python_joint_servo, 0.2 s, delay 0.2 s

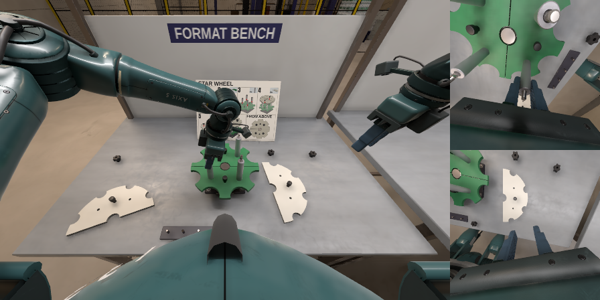R joints 109 78 -86 119 -77 100 19, 373 -331 307, 12 6 -99, 42 -91 0, 35. L joints 110 10 -117 94 -74 81 -13, 429 52 172, 0 26 -97, -100 0 0, 21. Torso joints 415. Base. Head 0 45. Camera 111 0 545, 71 0 -71, 0 -100 0
right.servo_j([1.909, 1.356, -1.510, 2.085, -1.349, 1.749, 0.334])
right.gripper.move(0.035)
left.servo_j([1.914, 0.169, -2.036, 1.644, -1.296, 1.421, -0.229])
left.gripper.move(0.021)
torso.move(0.415)
base.move(0.000, 0.000, 0.000)
head.move(-0.001, 0.785)

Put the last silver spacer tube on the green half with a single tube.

right.servo_j([1.908, 1.356, -1.510, 2.086, -1.350, 1.748, 0.334])
left.servo_j([1.897, 0.166, -2.045, 1.644, -1.312, 1.406, -0.222])
left.gripper.move(0.000)
head.move(-0.001, 0.782)
